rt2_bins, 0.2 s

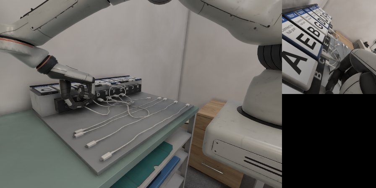R 631 233 42, -6 -16 -99, -11 -98 16, 0, tips 23 56 155, 27 73 157, 10 64 89, -14 61 80, -31 60 72. Base. Camera 123 486 254, 62 -74 -27, -76 -65 5

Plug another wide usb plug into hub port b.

0 130 128 128 128 128 128 255 128 127 129 128 129 129 128 128 130 128 127 130 128 128 130 128 128 128
